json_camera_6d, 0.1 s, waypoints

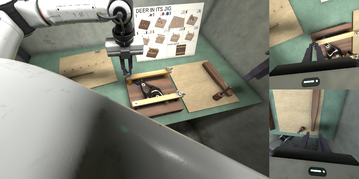R 524 -56 468, 0 52 86, 98 -15 9, 44. L -34 -83 503, 1 51 86, 100 -8 4, 16. Base. Head 28 59. Camera 536, 0 -51 -86
{"right": {"position": [0.524, -0.056, 0.468], "rotation": [-0.176, -0.842, 0.511, 0.984, -0.152, 0.089], "gripper": 0.044}, "left": {"position": [-0.034, -0.083, 0.503], "rotation": [-0.091, -0.857, 0.507, 0.996, -0.081, 0.042], "gripper": 0.016}, "base": [0.000, 0.000, 0.000], "head": [0.483, 1.030]}

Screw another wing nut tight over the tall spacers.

{"right": {"position": [0.523, -0.057, 0.469], "rotation": [-0.176, -0.842, 0.510, 0.984, -0.152, 0.089], "gripper": 0.044}, "left": {"position": [-0.031, -0.070, 0.501], "rotation": [-0.046, -0.857, 0.513, 0.999, -0.039, 0.023], "gripper": 0.000}, "base": [0.000, 0.000, 0.000], "head": [0.483, 1.030]}
